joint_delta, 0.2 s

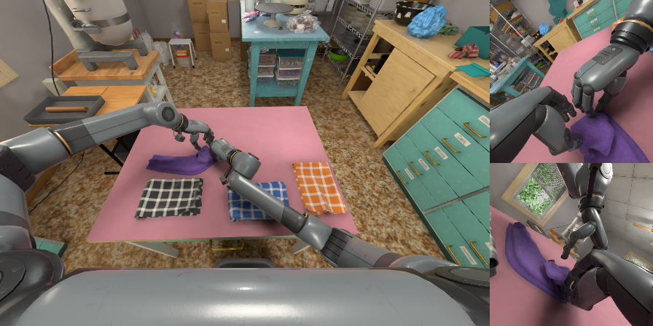R joints 18 11 -50 93 -6 -30 28, 564 126 142, 40 33 -86, 64 57 52, 6, tips 17 36 123, 25 58 125, 6 58 125, -14 59 121. L joints 56 67 -70 84 -78 41 151, 592 175 177, -3 2 -100, -66 75 4, 33, tips 17 -22 124, 26 -71 125, 6 -72 124, -15 -72 121. Torso joints 636. Base. Head 0 54. Camera 122 0 696, 58 0 -81, 0 -100 0

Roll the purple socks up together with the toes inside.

R500499500497500501500504t500496501i500500500m500500500r500500500 L537468477466475546531501t500500500i500500500m500500500r500500500 B500500500 E500499
